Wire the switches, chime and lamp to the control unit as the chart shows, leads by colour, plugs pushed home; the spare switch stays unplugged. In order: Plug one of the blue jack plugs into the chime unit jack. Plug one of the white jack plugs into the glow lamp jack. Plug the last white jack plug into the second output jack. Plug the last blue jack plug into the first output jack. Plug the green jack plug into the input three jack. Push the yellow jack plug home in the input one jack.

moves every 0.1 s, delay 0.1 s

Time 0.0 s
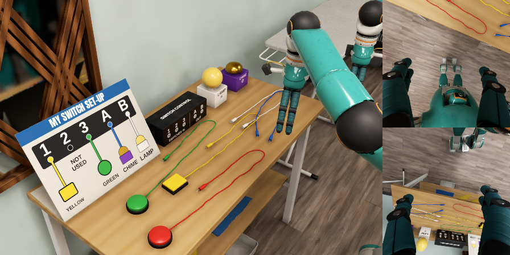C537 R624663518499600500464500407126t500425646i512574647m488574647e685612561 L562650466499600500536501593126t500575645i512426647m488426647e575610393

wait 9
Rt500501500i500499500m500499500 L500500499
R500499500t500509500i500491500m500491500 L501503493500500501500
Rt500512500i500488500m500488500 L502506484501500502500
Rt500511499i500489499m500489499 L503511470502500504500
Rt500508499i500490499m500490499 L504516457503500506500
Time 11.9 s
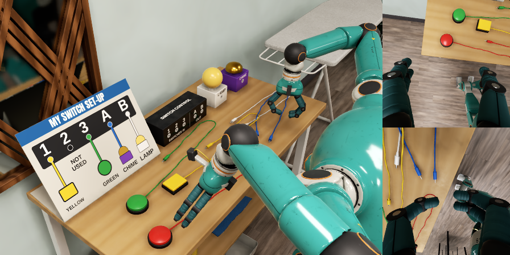C537 R580708545496600491596501471024t500479629i512520630m488520630e651649579 L498679417467592522557500582126t500575645i512426647m488426647e549628336

B522511486
B511506493
hold
hold
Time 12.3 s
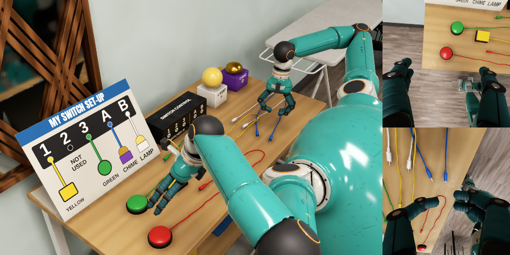C537 R573708549496600491594501466024t500479629i512520630m488520630e646649579 L486679425468592524561500580126t500575645i512426647m488426647e533628341

hold
hold
hold
hold
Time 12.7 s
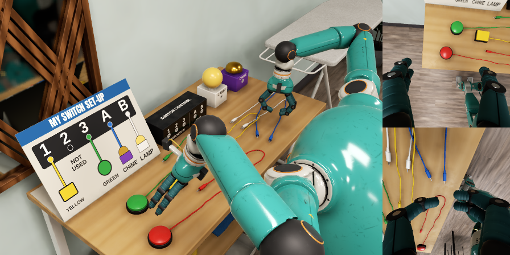C537 R574708548496600491594501466024t500479629i512520630m488520630e646649579 L487678424468592524561501580126t500575645i512426647m488426647e533628341

hold
R500506501
R500514501
R501527502
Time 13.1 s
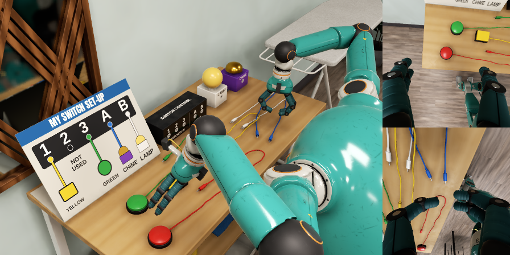C537 R574708548496600491594501466024t500479629i512520630m488520630e646649579 L486678424468592524561501580126t500575645i512426647m488426647e533628341

R501537504
R502542504
R501541504500501500500
R501531503
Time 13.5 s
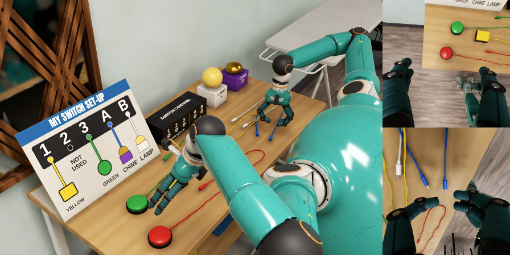C537 R574723550496600491594501466024t500479629i512520630m488520630e645654580 L486678425468592524561501580126t500575645i512426647m488426647e533628341

R501519502
R500508500
R500503500
hold
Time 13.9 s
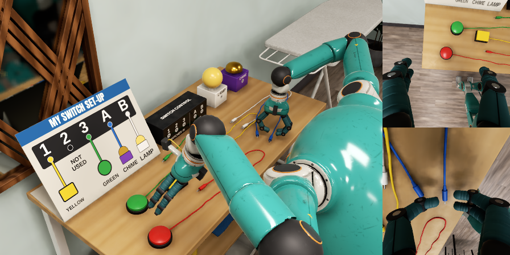C537 R574732551496600491594501465024t500479629i512520630m488520630e645658581 L486678425468592524561501580126t500575645i512426647m488426647e533628341

hold
Rt500497500i500503500m500503500
R501502500
R501504500500499500500
R501505501
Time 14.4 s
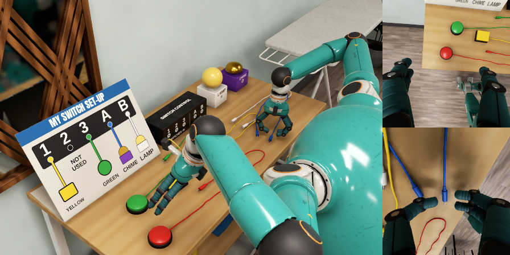C537 R574733551496600491594501466029t500477629i512523630m488523630e645658581 L486678425468592524561501580126t500575645i512426647m488426647e533628341

R501505501
R501505500500499500500
R501505500
R501506500
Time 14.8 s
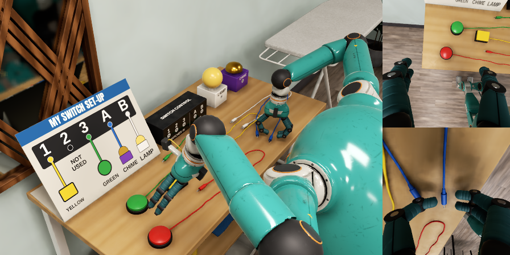C537 R575735551496600491594501467030t500476629i512523630m488523630e645659581 L486678425468592524561501580126t500575645i512426647m488426647e533628341

R501506500
R500505500
R500505500
R500505500
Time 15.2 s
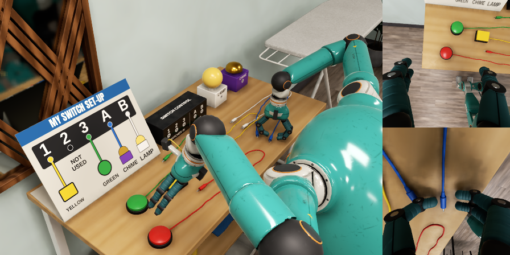C537 R575738551496600491594501467030t500476629i512523630m488523630e645660581 L486678425468592524561501580126t500575645i512426647m488426647e533628341

R500506500
R500506500
R500500500
Rt500499501i500501502
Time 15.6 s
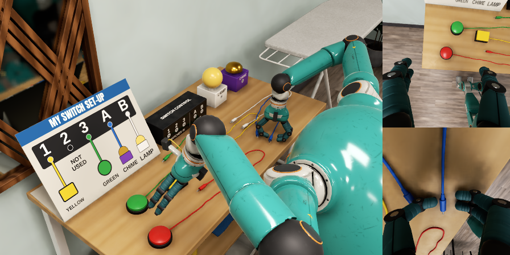C537 R575739551497600491594500467030t500476629i512523629m488523630e644661581 L486678424468592524561501580126t500575645i512426647m488426647e533628341

hold
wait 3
R500501501t500503499i500499501m500499500
R501502501t500506500i500496501m500495501
R500502501
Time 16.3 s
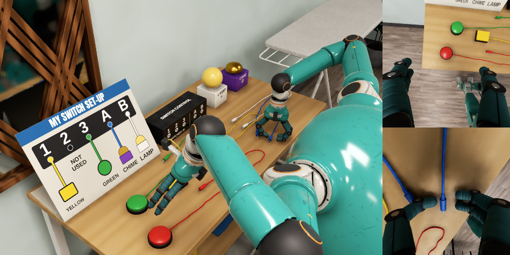C537 R575739551497600491594500467029t500476629i512523630m488523630e644661581 L486678424468592524561501580126t500575645i512426647m488426647e533628341

Ri500496501m500495500
R498502501t500502500i500496501m500494500
R498501501t500502500i500496501m500494500
R498501501t500503500i500496501m500495500
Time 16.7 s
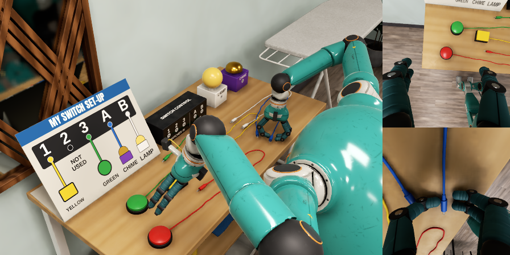C537 R575739551497600491594500467018t500481630i512518630m488516631e644661581 L486678424468592524561501580126t500575645i512426647m488426647e533628341

Rt500503500i500496501m500494500
Rt500504500i500496501m500494500
Rt500504500i500496501m500494500
Rt500499500i500496501m500499499
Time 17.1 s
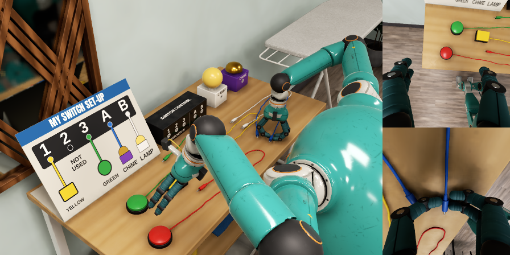C537 R575739552497600491594500467009t500485630i512513630m488510631e644661581 L486678424468592524561501580126t500575645i512426647m488426647e533628341

Ri500496501
Ri500496501
Ri500496501
Ri500496501
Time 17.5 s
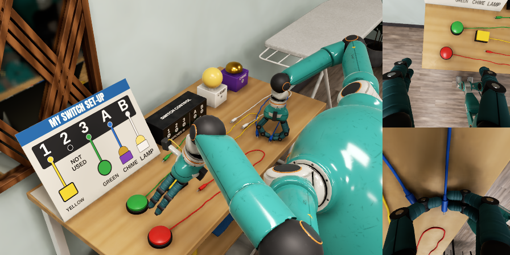C537 R575739552497600491594500467008t500484630i512508630m488509631e644661581 L486678424468592524561501580126t500575645i512426647m488426647e533628341

R499501501t500505498i500499499m500497499
R499497501t500511494i500495496m500492496
R499492500t500516490i500490493m500488493
R500483500t500516490i500489493m500487492
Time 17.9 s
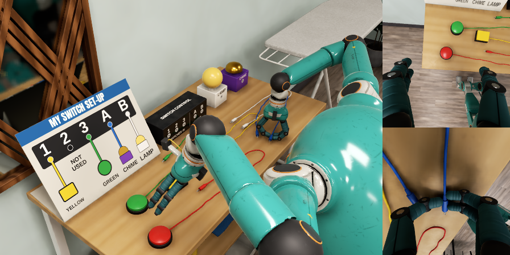C537 R574738552496600491594500467004t500486628i512507630m488508630e644661581 L486678425468592524561501580126t500575645i512426647m488426647e533628341

R500478500t500515491
R500485500i500488494m500487493
R500495500
Ri500488493
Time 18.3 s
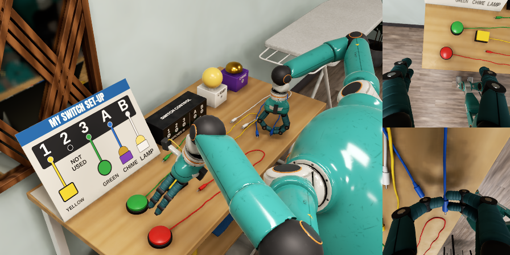C537 R574732552496600491594501467003t500487629i512507630m488508630e645657581 L486678424468592524561501580126t500575645i512426647m488426647e533628341

hold
hold
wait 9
R500496504500504500500
R500492510500510500500
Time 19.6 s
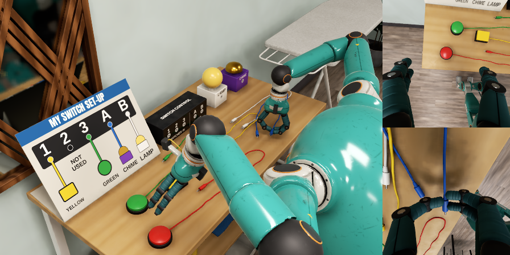C537 R574731552496600491594500467003t500487629i512507630m488508631e646657580 L486678425468592524561501580126t500575645i512426647m488426647e533628341

R500486519500518500500
R501482526500525500500
R501484533500529500500
R500490538500531499500
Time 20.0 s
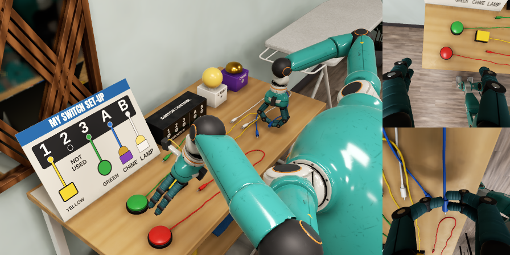C537 R574726559494600492583501445003t500487629i512507630m488508631e649653579 L486678425468592524561501580126t500575645i512426647m488426647e533628341

R500497543500531499500
R501501546501530500500
R501503547501530500500
R501503547501530499500
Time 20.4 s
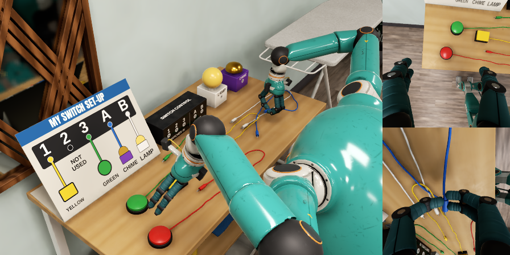C537 R574724577492600495550500414003t500487629i512507630m488508631e652651577 L486678425468592524561500580126t500575645i512426647m488426647e533628341

R501503547500530499500
R501503547501530500500
R500503547501531500500
R500502547501531500500e488506505
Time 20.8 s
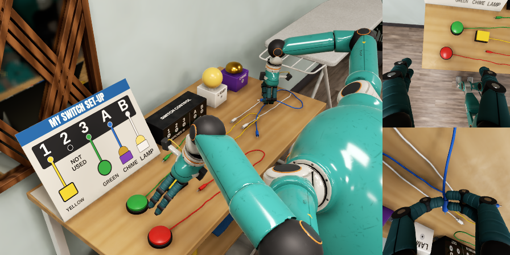C537 R574725598491600499507500400003t500487629i512507630m488508631e650654579 L486678425468592524561501580126t500575645i512426647m488426647e533628341

R500503547501530500500e484506506
R499503545501529499500
R497505538500523499500
R494505531501517500500
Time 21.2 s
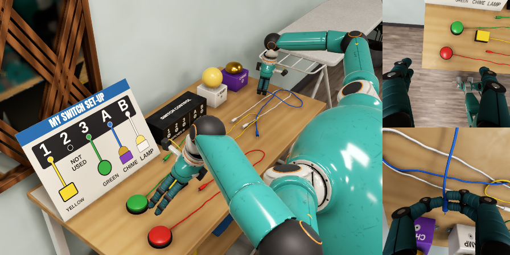C537 R574726618492600503462500407003t500487629i512507630m488508631e643657581 L486678425468592524561501580126t500575645i512426647m488426647e533628341

R490508526501511500500
R487509523501507500500
R488509518501505500500
R491508514501504500500
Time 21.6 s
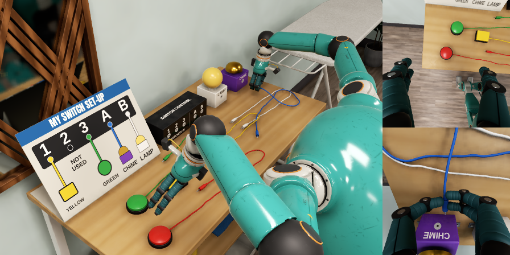C537 R570729630493600505446500416003t500487629i512507630m488508631e634663583 L486678424468592524561501580126t500575645i512426647m488426647e533628341

R495504507
R498501502
hold
hold
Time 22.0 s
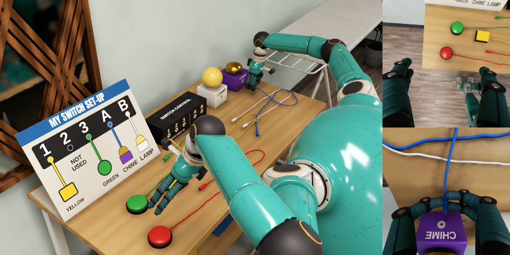C537 R567731633493600505443501418003t500487629i512507630m488508631e629665584 L486678425468592524561501580126t500575645i512426647m488426647e533628341

R500500502
R499500504500501500500
R497499504
R497499504
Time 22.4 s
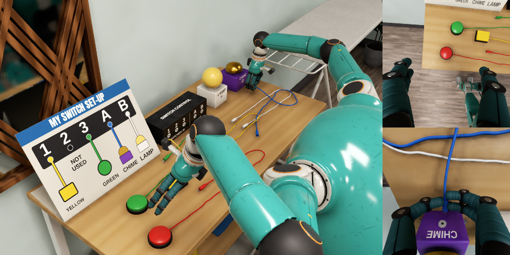C537 R567731635493600506442501419003t500487629i512507630m488508631e628666584 L486678425468592524561501580126t500575645i512426647m488426647e533628341

R497499505
R497499505
R497499505
R497499505
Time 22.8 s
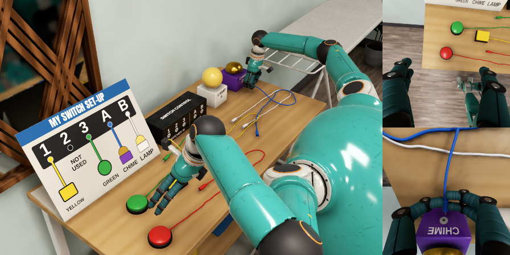C537 R565730636493600505442501419003t500487629i512507630m488508631e625666584 L486678425468592524561501580126t500575645i512426647m488426647e533628341

R497499505
R497500505
R497500504
R496500504
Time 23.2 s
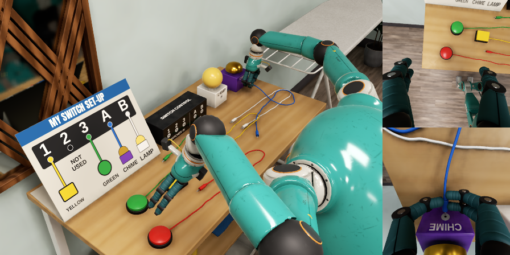C537 R564730639493600506442500419003t500487629i512507630m488508631e622667584 L486678425468592524561501580126t500575645i512426647m488426647e533628341

R496500504
R496500504
R496500504
R495500504500501500500
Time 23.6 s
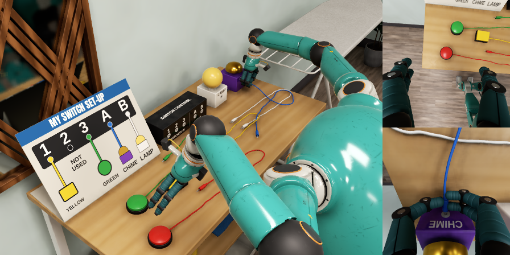C537 R563730640493600505442500419003t500487629i512507630m488508631e619668584 L486678424468592524561501580126t500575645i512426647m488426647e533628341

R494500505
R495500505
R494500505
R493500506
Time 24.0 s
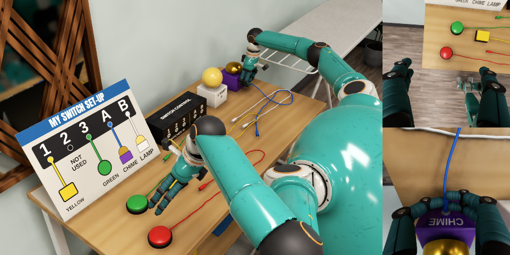C537 R562730641494600505441500419003t500487629i512506630m488509631e616668584 L487678424468592524561500580126t500575645i512426647m488426647e533628341

R491500507
R490501507
R491501507
R490501508
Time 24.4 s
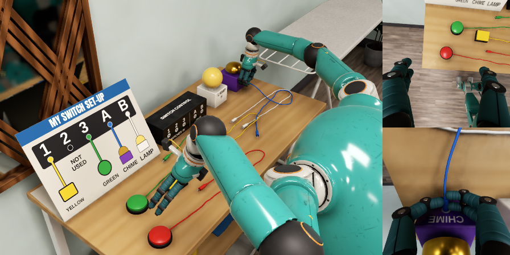C537 R561730642494600505441500419003t500488629i512507630m488509631e613669583 L487678424468592524561500580126t500575645i512426647m488426647e533628341

R499502502500500500500
R499502500
R499502501500500500500
hold
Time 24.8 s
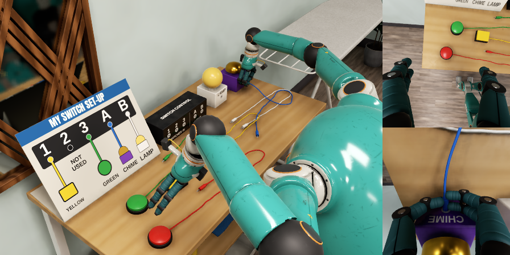C537 R560730642494600505441501419003t500488629i512507630m488509631e613669583 L486678424468592524561500580126t500575645i512426647m488426647e533628341

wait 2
R498501501t500515490i500488493m500486492
Rt500513492i500491494m500488493
R499501500t500504497i500500498m500498497
Rt500494501i500510500m500508499
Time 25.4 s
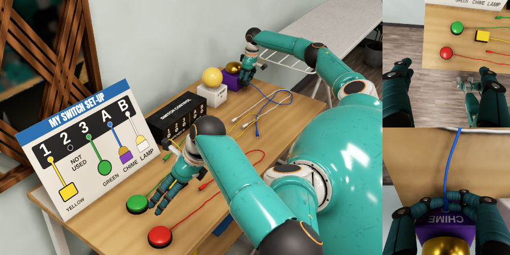C537 R560730642494600505441501419003t500488629i512507630m488509631e614669583 L487678424468592524561501580126t500575645i512426647m488426647e533628341

R500499499t500491501i500512501m500511500
R502493497t500491501i500513501m500511500
R506486495500499500500i500506501m500506501
R507481488500494500500t500499500m500502500
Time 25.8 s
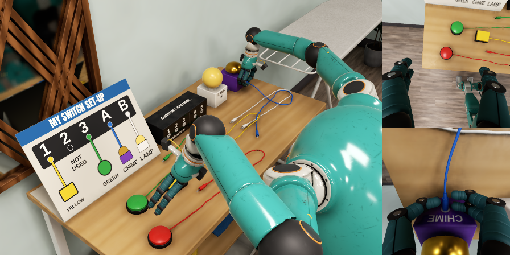C537 R561729641494600505441501419021t500480630i512518630m488518630e615668584 L486678425468592524561501580126t500575645i512426647m488426647e533628341

R506481479500488501500
R502487467500480501500
R498493459500473500500
R492497458499469500500
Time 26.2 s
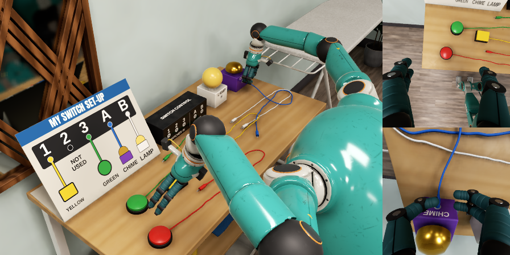C537 R563722630492600505461501408024t500479630i512520631m488520630e629663584 L486678425468592524561500580126t500575645i512426647m488426647e533628341

R488499460499468500500
R483500461499469500500e503497499
R481502461499469500500e497498500
R479502460499469501500
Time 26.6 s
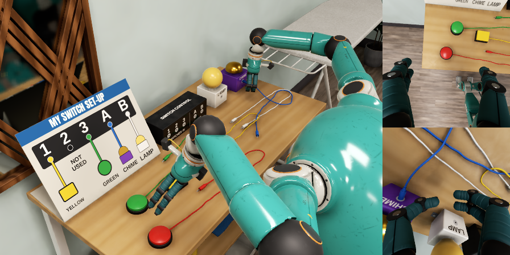C537 R558721614491600501501501400024t500479630i512520631m488520630e632662584 L486678425468592524561501580126t500575645i512426647m488426647e533628341

R480502461499468501500
R482502464499469500500
R482503466499470500500
R481505463499473501500
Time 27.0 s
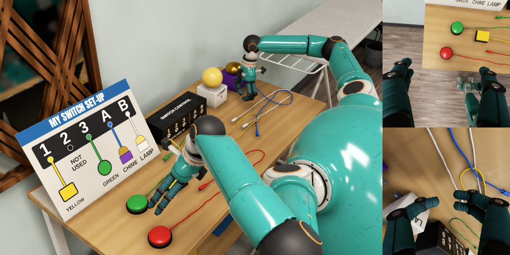C537 R549722596492600496552501414024t500479630i512520631m488520630e626664584 L486678425468592524561501580126t500575645i512426647m488426647e533628341

R481506462499477501500
R484507469500483500500
R489506479500488500500e488502500
R495503490
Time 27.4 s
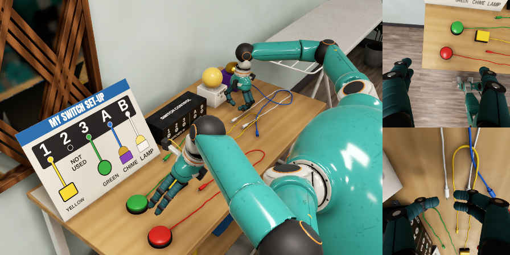C537 R543724583493600493574501433024t500479630i512520631m488520630e621666584 L486678424468592524561501580126t500575645i512426647m488426647e533628341

R498500497
R500500500500500500500
hold
R501502501t500496500i500504500m500504500
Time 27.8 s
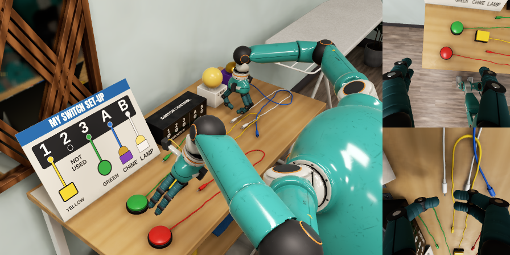C537 R541725580493600493578501437024t500479630i512520631m488520630e620666584 L486678425468592524561501580126t500575645i512426647m488426647e533628341

R501507501t500495500i500505500m500505500
R501514502
R502521502500499500500
R503524502
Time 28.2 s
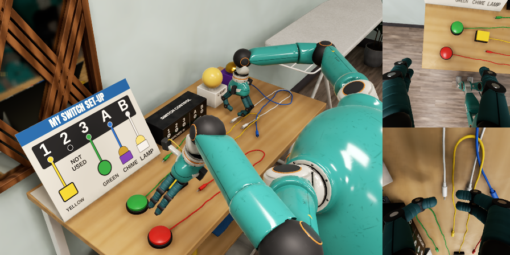C537 R542729580493600493578501437033t500475629i512525631m488525630e620667584 L486678424468592524561501580126t500575645i512426647m488426647e533628341

R503520501
R502514501t500506500i500496500m500496500
R501511500i500495500m500495500
R500510500t500505500i500495500
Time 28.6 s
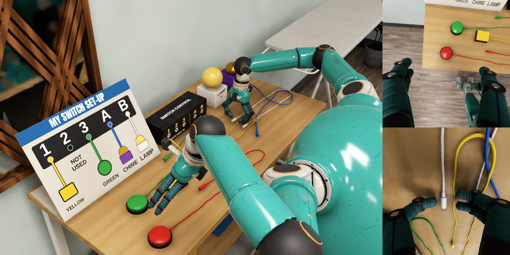C537 R543737581493600493578501438029t500477630i512523631m488523630e621671584 L486678425468592524561501580126t500575645i512426647m488426647e533628341

Ri500495500m500495500
R499503501t500501500i500495500m500495500
R499503502t500502500
R499502502t500503500i500496501m500496501
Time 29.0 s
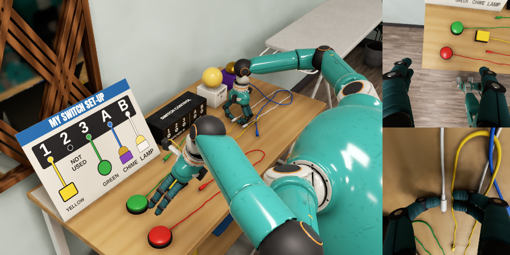C537 R543739581493600493578501438020t500480630i512517630m488518630e620672584 L487678424468592524561501580126t500575645i512426647m488426647e533628341

R499502502t500503500i500496501m500496501
R499502502t500504500i500496501m500496501
R499502502t500504500i500496501m500496501
Rt500504500i500496501m500496501
